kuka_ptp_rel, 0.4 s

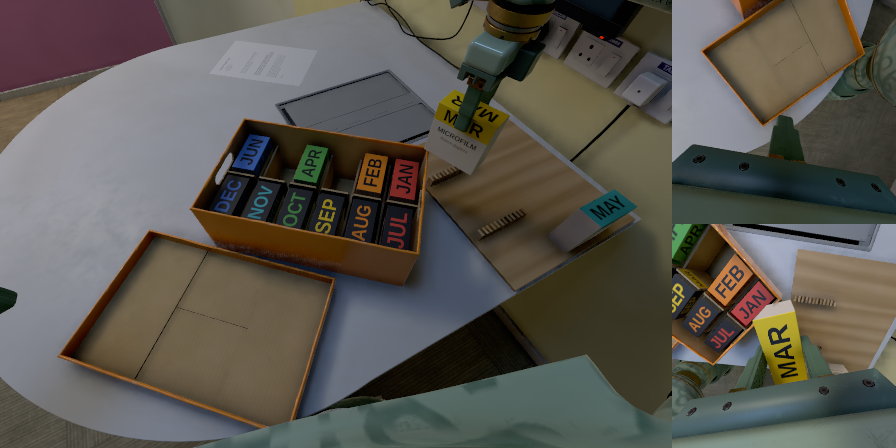R joints 108 55 -92 100 134 -115 47, 509 -300 242, 0 0 -100, 59 -81 0, 45. L joints 100 88 -84 131 141 -106 4, 339 325 224, -8 -24 -97, -95 -27 14, 0. Torso joints 271. Base. Head -11 57. Camera 162 -14 542, 53 -11 -84, -20 -98 0

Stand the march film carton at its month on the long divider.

R: PTP_REL {A1 2.30, A2 -8.82, A3 -3.71, A4 -3.46, A5 0.15, A6 3.76, A7 19.52}
R: GRIP(42.4)
